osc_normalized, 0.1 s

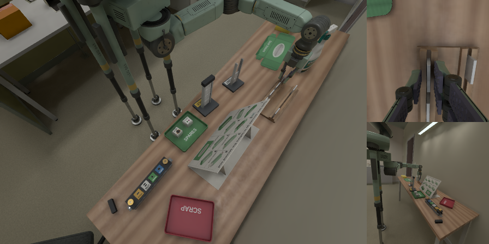R 721 312 74, 0 0 -100, 100 -4 0, 17. Base. Camera 745 -430 745, -33 34 -88, 78 63 -5

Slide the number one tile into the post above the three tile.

[0.002, 0.002, 0.000, 0.000, 0.000, 0.000, 1.00, 0.000, 0.000, 0.000]
